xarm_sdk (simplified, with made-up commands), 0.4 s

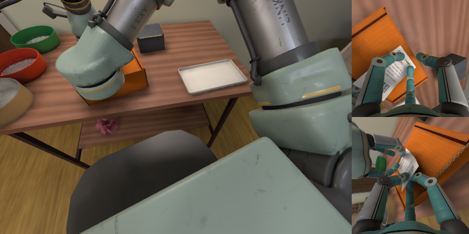R 516 1 111, 85 -2 -53, -53 2 -85, 0, tips 0 -10 146, 5 2 146, -6 2 146. L 616 1 110, 34 0 -94, 94 -1 34, 30, tips 0 23 147, 20 -12 147, -20 -11 147. Base. Camera 89 -31 385, 49 -24 -83, -44 -90 0
right.set_servo_cartesian([515.8, 1.3, 110.9, -122.2, 0.0, -91.6])
right.set_gripper_position(0)
right.move_thumb(0.0, -10.1, 145.7)
right.move_index(4.6, 1.6, 146.5)
right.move_middle(-6.5, 2.2, 145.9)
left.set_servo_cartesian([616.0, 1.2, 109.8, 160.1, 0.0, 89.5])
left.set_gripper_position(178)
left.move_thumb(0.0, 22.9, 146.6)
left.move_index(19.7, -11.5, 146.9)
left.move_middle(-19.8, -11.4, 146.5)
base.move(0.0, 0.0, 0.0)

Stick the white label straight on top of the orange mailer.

right.set_servo_cartesian([515.8, 1.2, 111.2, -122.2, 0.1, -91.7])
right.set_gripper_position(1)
right.move_thumb(0.0, -0.5, 140.7)
right.move_index(-10.4, -5.5, 136.5)
right.move_middle(6.4, -3.7, 137.7)
left.set_servo_cartesian([615.8, 1.3, 97.0, 160.0, 0.0, 89.4])
left.set_gripper_position(179)
left.move_thumb(0.0, 22.5, 146.6)
left.move_index(20.0, -11.8, 147.0)
left.move_middle(-20.2, -11.1, 146.8)
base.move(0.0, 0.2, 0.0)
